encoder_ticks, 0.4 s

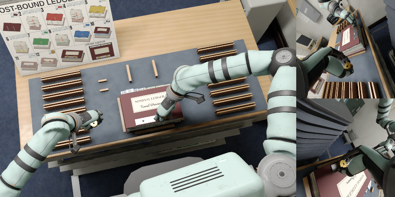R joints 85 45 -102 107 134 -44 -54, 329 -39 97, 0 -1 -100, -49 87 -1, 17, tips 13 24 104, 21 53 106, 6 53 105. L joints 15 66 -24 129 93 -72 8, 344 215 125, 0 0 -100, -50 87 0, 17, tips 14 -23 104, 20 -52 105, 6 -53 105. Torso joints 376. Base. Camera 57 90 1132, 32 -8 -95, -21 -98 1
3021,2565,891,3271,3569,1548,1431,17,13,24,104,21,53,106,6,53,105,2223,2796,1776,3517,3109,1229,2143,17,14,-23,104,20,-52,105,6,-53,105,376,0,0,2048

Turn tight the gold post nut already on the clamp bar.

3313,2450,506,3399,3295,2147,1811,1,15,39,99,19,43,103,5,48,103,2219,2796,1777,3515,3109,1231,2138,2,14,-33,101,19,-47,103,5,-49,104,377,0,0,2048
